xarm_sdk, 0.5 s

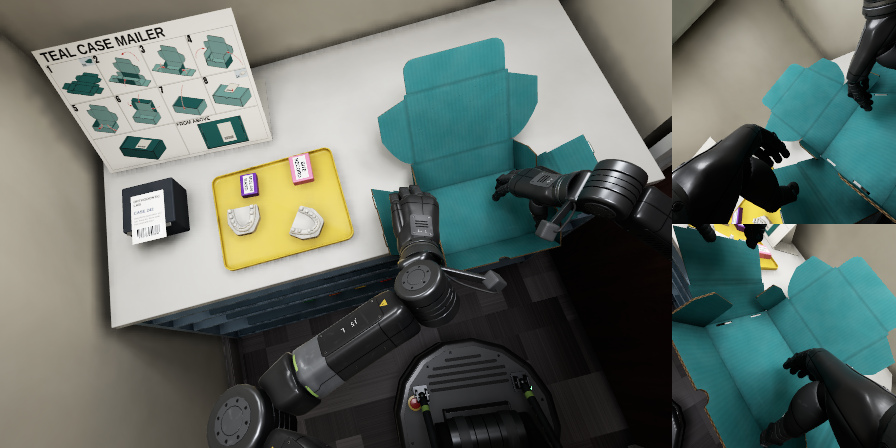R 474 -43 926, -14 -8 -99, 85 50 -16, 91, tips 15 -6 125, 21 100 125, 4 99 125, -13 100 122, -27 98 106. L 467 178 1008, 34 6 -94, -92 23 -32, 36, tips 15 -21 124, 21 -73 125, 4 -73 125, -12 -73 122, -28 -75 109. Base. Camera 235 286 1704, 33 5 -94, -13 -99 -10
right.set_servo_cartesian([474.0, -42.8, 925.8, -170.8, 0.2, 120.7])
right.set_gripper_position(802)
right.move_thumb(14.7, -5.9, 124.6)
right.move_index(21.0, 100.0, 125.5)
right.move_middle(3.9, 99.2, 125.4)
right.move_ring(-12.7, 100.1, 121.7)
right.move_little(-27.5, 97.8, 105.7)
left.set_servo_cartesian([467.1, 178.2, 1007.6, -161.2, 7.7, -101.7])
left.set_gripper_position(321)
left.move_thumb(14.9, -21.5, 124.0)
left.move_index(21.1, -72.6, 125.5)
left.move_middle(4.1, -72.9, 125.2)
left.move_ring(-12.2, -73.1, 121.8)
left.move_little(-27.7, -75.0, 109.2)
base.move(0.0, 0.0, 0.0)

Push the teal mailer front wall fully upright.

right.set_servo_cartesian([465.8, -37.0, 935.4, -171.5, 1.0, 118.4])
right.set_gripper_position(837)
right.move_thumb(14.7, -7.5, 124.6)
right.move_index(21.0, 100.9, 125.5)
right.move_middle(3.9, 101.4, 125.3)
right.move_ring(-12.8, 102.5, 121.7)
right.move_little(-27.7, 101.5, 103.9)
left.set_servo_cartesian([474.1, 169.1, 1000.9, -162.4, 21.6, -118.4])
left.set_gripper_position(314)
left.move_thumb(14.9, -21.4, 124.0)
left.move_index(21.1, -72.1, 125.5)
left.move_middle(4.0, -72.4, 125.2)
left.move_ring(-12.3, -73.4, 121.9)
left.move_little(-27.6, -75.2, 109.2)
base.move(0.0, 0.2, 0.0)
